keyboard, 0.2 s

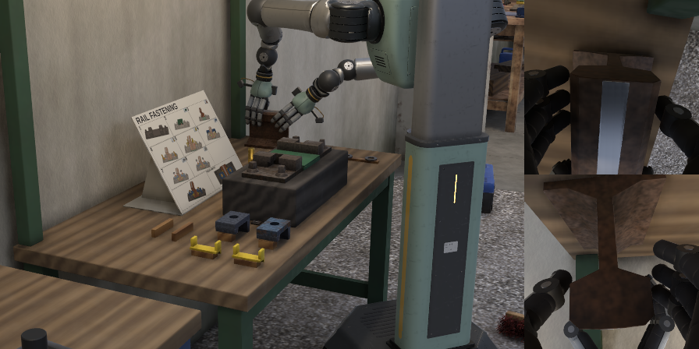R 78 659 2762, -67 69 26, -37 -1 -93, 73, tips 0 -46 145, 23 45 147, 0 45 147, -23 45 147. L -10 656 2796, -12 99 4, 35 1 94, 74, tips 0 47 145, 23 -45 146, 0 -45 146, -23 -45 146. Base. Camera 752, 0 30 95, 100 0 0

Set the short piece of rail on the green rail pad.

R> a6 f5 w1 x14 thumb 0 8 0 index 0 -7 0 middle 0 -7 0 ring 0 -7 0 L> a1 f7 x15 thumb 0 -7 0 index 0 7 0 middle 0 7 0 ring 0 7 0
